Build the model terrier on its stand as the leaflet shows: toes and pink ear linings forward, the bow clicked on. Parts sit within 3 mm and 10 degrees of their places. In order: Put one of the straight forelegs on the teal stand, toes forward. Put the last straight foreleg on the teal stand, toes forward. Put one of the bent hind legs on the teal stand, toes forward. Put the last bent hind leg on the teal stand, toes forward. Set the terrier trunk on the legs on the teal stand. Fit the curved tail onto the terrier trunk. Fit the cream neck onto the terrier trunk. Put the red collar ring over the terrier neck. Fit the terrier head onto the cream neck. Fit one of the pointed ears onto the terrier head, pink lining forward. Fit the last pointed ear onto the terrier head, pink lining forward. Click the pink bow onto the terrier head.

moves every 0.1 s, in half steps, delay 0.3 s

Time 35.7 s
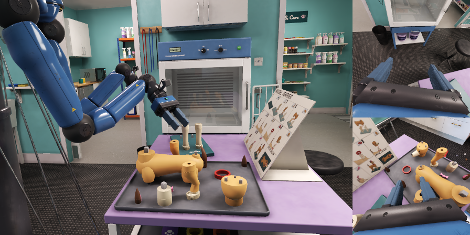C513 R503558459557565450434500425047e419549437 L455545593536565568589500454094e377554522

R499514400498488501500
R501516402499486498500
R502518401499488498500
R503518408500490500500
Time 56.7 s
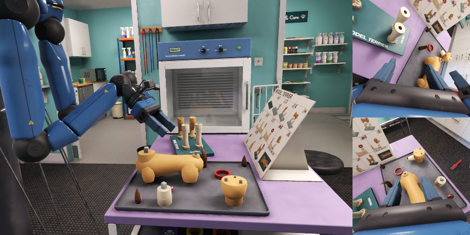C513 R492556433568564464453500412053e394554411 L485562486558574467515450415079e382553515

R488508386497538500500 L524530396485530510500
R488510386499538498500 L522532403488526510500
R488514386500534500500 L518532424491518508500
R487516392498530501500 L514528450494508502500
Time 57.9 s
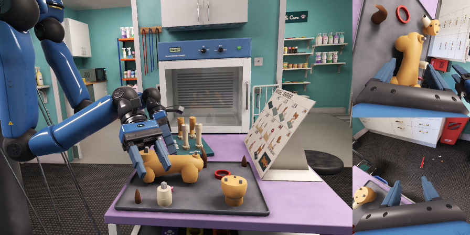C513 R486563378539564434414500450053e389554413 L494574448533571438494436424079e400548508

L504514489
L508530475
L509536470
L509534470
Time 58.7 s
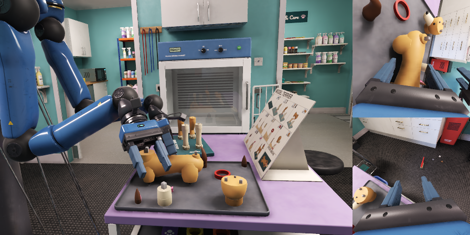C513 R486563378539564434414500450053e389554413 L496582442533571438494436424079e402547505

L501510492
hold
hold
L498498501500500500460
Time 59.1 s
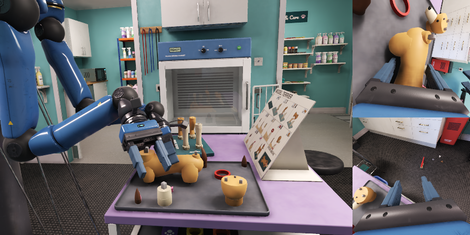C513 R486563378539564434414500450053e389554413 L497587437533571438494436424079e403546503

L498498501500500500460
L500500500500500500460
hold
hold
L500498500500500500460
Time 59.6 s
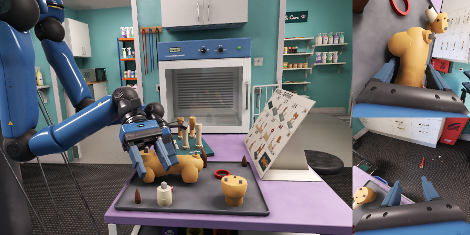C513 R486563378539564434414500450053e389554413 L497587437533571438494436424079e403546503

L498500501500500500490
L498500501500500500490
L500500500500500500490
hold
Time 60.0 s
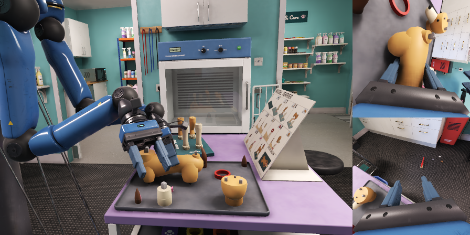C513 R486563378539564434414500450053e389554413 L497587437533571438494436424060e403546503

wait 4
L501474502
L502448506500498500500
L508428522500488500500
L510424541500478500500
L510434551500470500500
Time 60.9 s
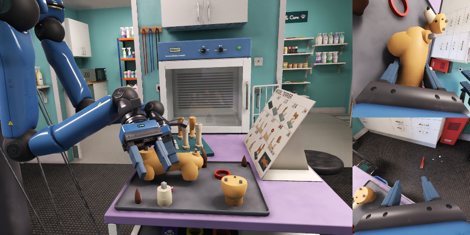C513 R486563378539564434414500450053e389554413 L497584437533571438494436424060e403546503

L513450554500466500500
L515458554500464500500
L514464556500464500500
L514466558500464500500
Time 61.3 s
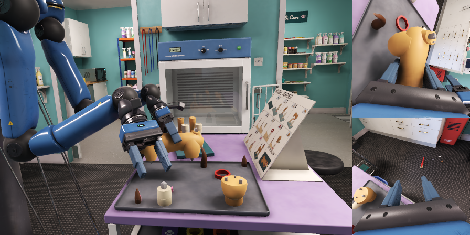C513 R486563378539564434414500450053e389554413 L499569446544571445508436424060e401547505

L515468560500466500500
L513472561500466500500
L512472562500464500500
L512472562500464500500
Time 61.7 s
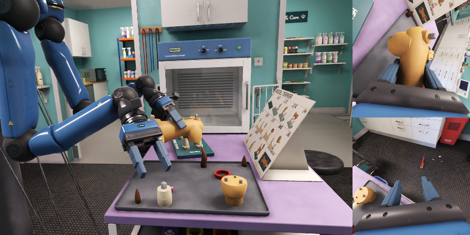C513 R486563378539564434414500450053e389554413 L503561461558571460531436430060e398549507

L513474564500464500500
L513476564500464500500
L511478565500464500500
L511480565500464500500
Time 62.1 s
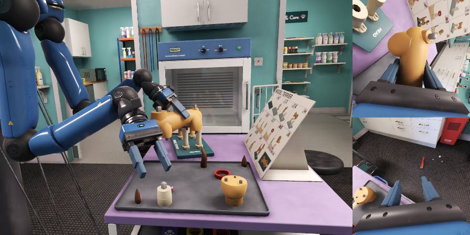C513 R486563378539564434414500450053e389554413 L506555475567571478549436441060e398549508

L511480565500466500500
L510482566500466500500
L510484569500464500500
L510484566502464499500
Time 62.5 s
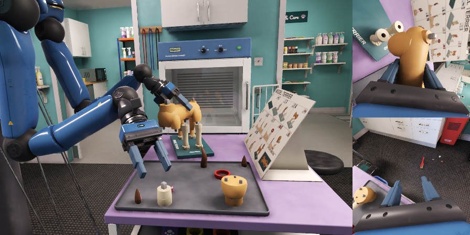C513 R486563378539564434414500450053e389554413 L509551489570571496563436456060e400548509

L510486566502464499500
L508488568500464500500
L508490568500464500500
L508494568500464500500
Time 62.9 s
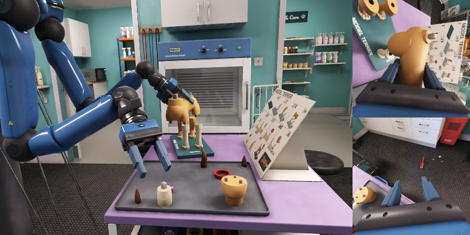C513 R486563378539564434414500450053e389554413 L511548502569571513571435472060e402548510

L507500569500466500500
L508508571500466500500
L507516569500468500500
L505526550500476500500
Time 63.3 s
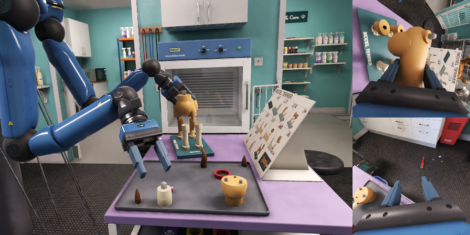C513 R486563378539564434414500450053e389554413 L513547520562571534576435495060e408545511

L503534529500486500500
L500522513
L498506504
hold
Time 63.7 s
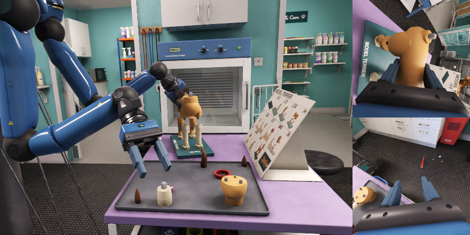C513 R486563378539564434414500450053e389554413 L514552531555571545576436509060e410544513

hold
hold
hold
L500496497
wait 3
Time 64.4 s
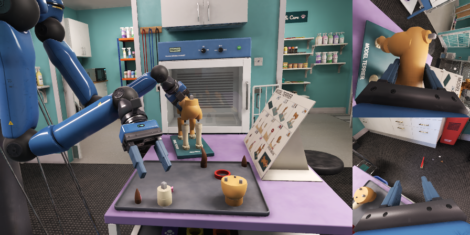C513 R486563378539564434414500450053e389554413 L514554532554571545576436509060e410544513

L499510498
L497520500
L498522501
L500518500
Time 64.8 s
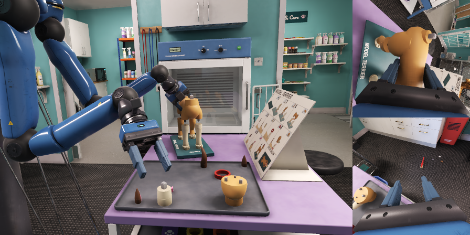C513 R486563378539564434414500450053e389554413 L515553531555571545576436509060e410544513

L499510498
hold
hold
L500502500
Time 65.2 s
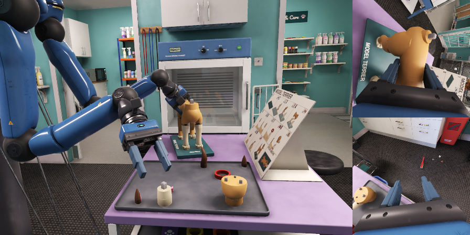C513 R486563378539564434414500450053e389554413 L514558532554571545576436509060e408545513

L500506500
L497508500
L499506498500500500513
L500504500
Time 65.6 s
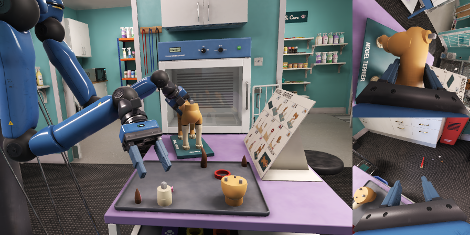C513 R486563378539564434414500450053e389554413 L514559531555571545576436509060e408545513

hold
hold
hold
hold
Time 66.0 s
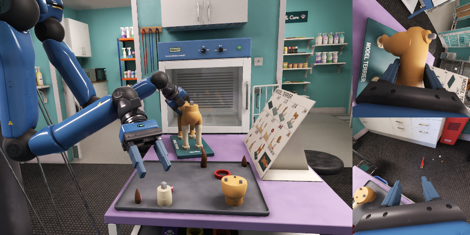C513 R486563378539564434414500450053e389554413 L514560532554571545576436509064e407545513

hold
hold
R512502534 L485480491
R526504571501498502500 L471462483
R533506589504494502500 L464452480
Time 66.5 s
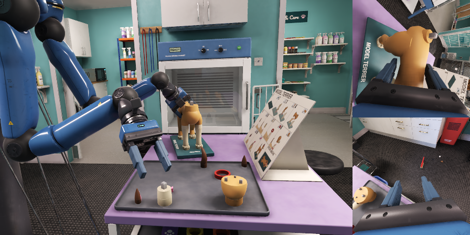C513 R486563378539564434414500450053e389554413 L514560532554571545576436509073e407546513

R535508595505490503500 L458454490501502504500
R535508598505490503500 L445470518507506512500
R535508598505490503496 L436488549513508520500
R535508598507490505500 L438500563519510526500
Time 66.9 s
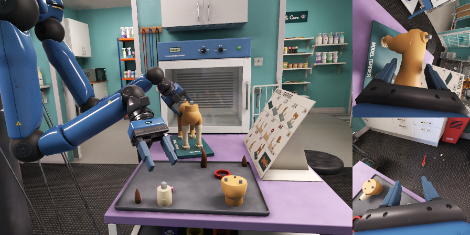C513 R491564391540565435415500448053e395554413 L509553528555571545576436509073e405546512

R536510599507490505500 L442508565521514529500
R538510598505490503500 L445514565523514528500
R537510596505490503500 L447516565521512526500
R537510596507490505500 L449516564523512525500
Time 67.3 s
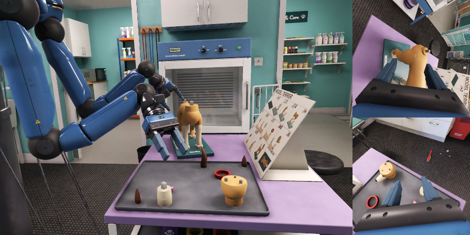C513 R499565412542569441419500442049e406554417 L496550537548574548584446499073e401549514

R537510596507490505500 L449518564524514527500
R534510596505490503500 L450520566524514527500
R535512595505490503500 L451520567524512524500
R537514594505490503500 L452522564526512523500
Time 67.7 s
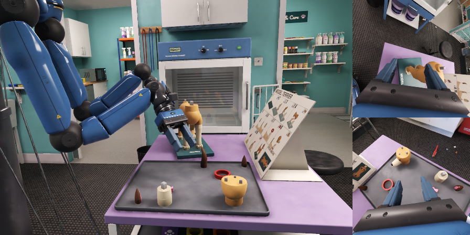C513 R508568437544573447424499435049e420551428 L483554553537573557593469480073e392551518

R536516589505490503500 L455522562525512521500
R529516571504492502500 L462526551520510515500
R522516546 L472526538512506508500
R510510522 L484516518
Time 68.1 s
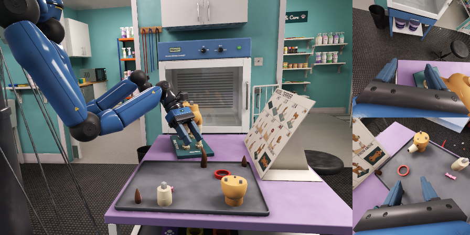C513 R516571458546575453429499430049e429545439 L473558567530568567594492467073e382553519

L495504504
hold
hold
R507520492
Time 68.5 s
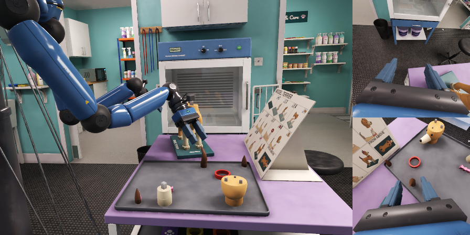C513 R520574467546576455430500428049e432543442 L467563574529564571593500463073e377554519

R513542487
R515550483
R515548483
R513546484
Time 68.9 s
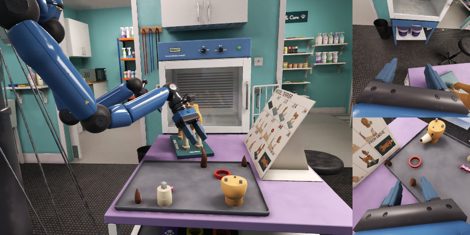C513 R521577465546576455430500428049e432543441 L468563574529564571593500463073e377554519

R513544487
R511534491
R508522494
R503512495
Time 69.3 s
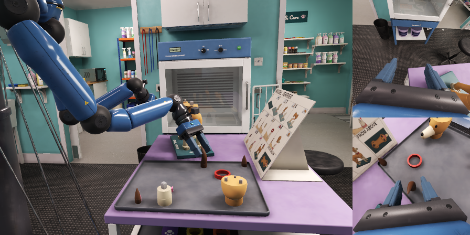C513 R524587462546576455430500428049e433543440 L468563574529564571593500463073e377554519

hold
hold
R498498501501500502460
R498498501501500502460
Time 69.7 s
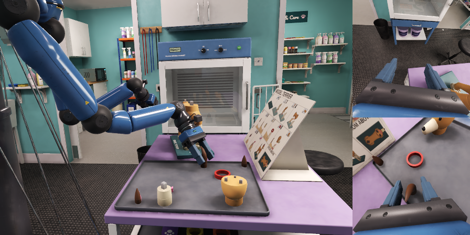C513 R526592461546576455430500428049e434543440 L468563574529564571593499463073e377554519

R500498500500500500460
R500500500
R500500500500500500466
hold
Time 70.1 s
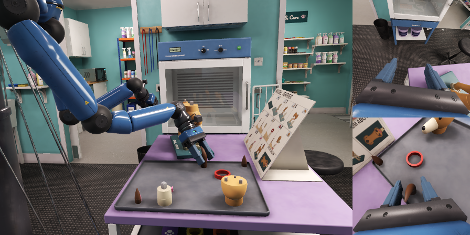C513 R525592461546577455430500428041e434543440 L468563574529564571593499463073e377554519

hold
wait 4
R500474500
R500448500500500497500
R501432502504500492500
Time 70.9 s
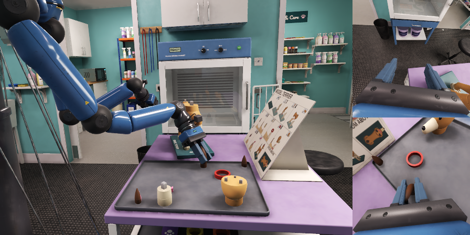C513 R525592461546577455430500428021e434543440 L468563574529564571593499463073e377554519

R503426503506498485500
R505430506507494477500
R505442509507490471500
R506450513506486467500
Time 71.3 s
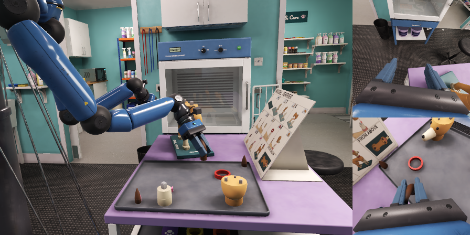C513 R526581461550576457431505428021e432544439 L468563574529564571593499463073e377554519

R505454516504484463500
R505456516502482465500
R505460516499482467500
R504462520498482468500
